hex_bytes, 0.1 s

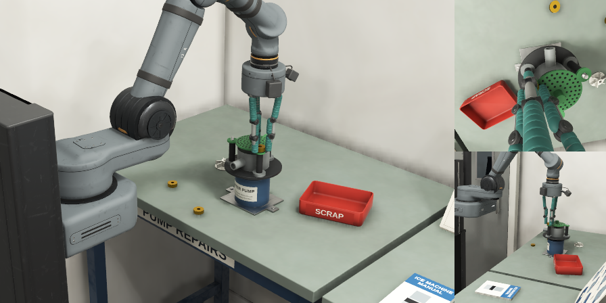R 93 734 1646, -1 100 0, -98 -1 17, 23. Base. Camera 912, 1 42 91, 100 -2 0

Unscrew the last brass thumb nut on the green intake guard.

80080080080180650CE0C800800800
